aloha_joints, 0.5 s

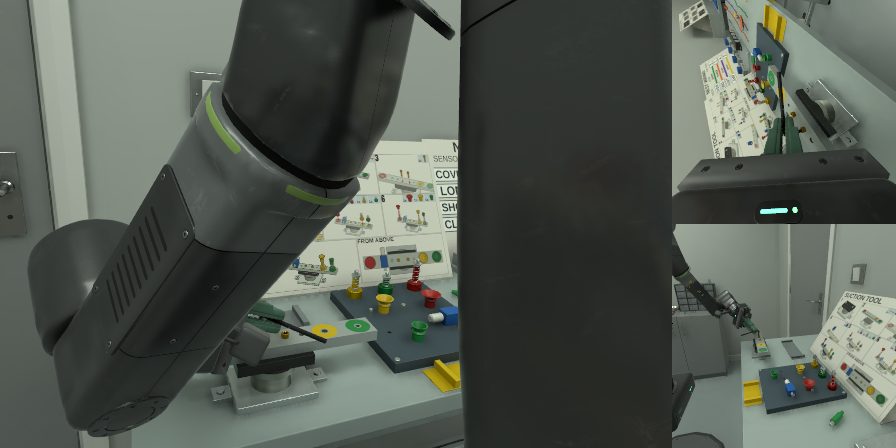R joints -43 26 117 -66 70 51, 461 76 108, 51 -70 -50, -29 40 -87, 4. Torso joints 374. Base. Camera 18 194 364, 88 -38 -29, -37 -92 7
[-0.752, 0.455, 2.046, -1.155, 1.229, 0.894, 0.04, 0.374, 0.000, 0.000, 0.000]

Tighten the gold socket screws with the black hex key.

[-0.759, 0.560, 1.848, -0.911, 1.449, 0.914, 0.00, 0.374, 0.000, 0.000, 0.000]
